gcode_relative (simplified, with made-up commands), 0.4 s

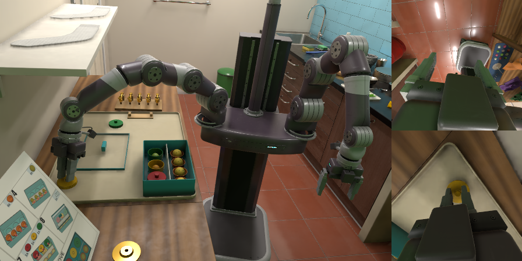R 474 -616 37, 29 -8 -96, -25 -97 0, 24. L 351 271 26, 0 0 -100, 0 -100 0, 94. Base. Camera 1191 -151 681, -86 -7 -50, -13 99 8

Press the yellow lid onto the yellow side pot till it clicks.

T1 G91 G1 X1.0 Y0.9 Z-3.3
